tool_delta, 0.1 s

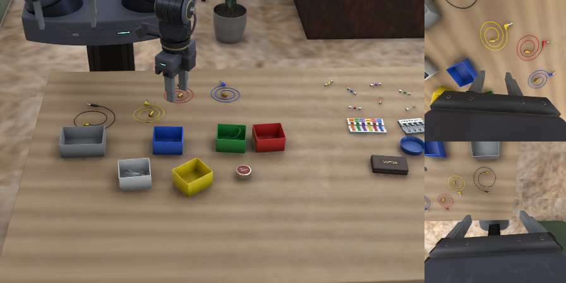R -331 710 1299, 0 100 0, -99 0 -12, 110. L -70 850 1220, 1 100 -1, 48 0 88, 46. Camera 942, 1 64 77, 100 -2 0

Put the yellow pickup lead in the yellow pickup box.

R500500500500500500500 L552508505500501516500
